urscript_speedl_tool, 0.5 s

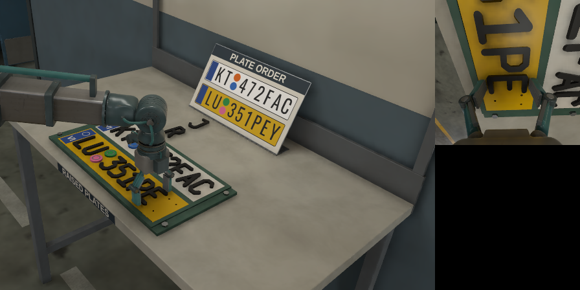R -113 698 911, 0 100 0, 74 0 68, 81. Camera 710, 4 51 86, 100 -7 0

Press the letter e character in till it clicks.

speedl(in_tool([0.000, 0.000, -0.025, 0.00, 0.00, 0.00]), a=5)
rq_move(40)
